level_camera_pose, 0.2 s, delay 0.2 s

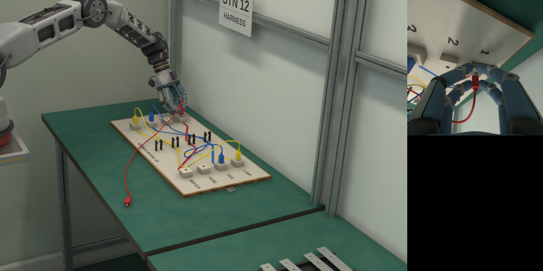R -68 761 2028, 38 88 -29, 62 -1 79, 4, tips 18 -10 147, 18 9 146, -18 12 147, -18 -12 147. Base. Camera 817, 1 39 92, 100 -4 0
R483690757538588471562499579004t500500500i500500500m500500500r500500500 B500500500

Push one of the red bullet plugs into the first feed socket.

R483693757538588471562499579004m500476488r500524488
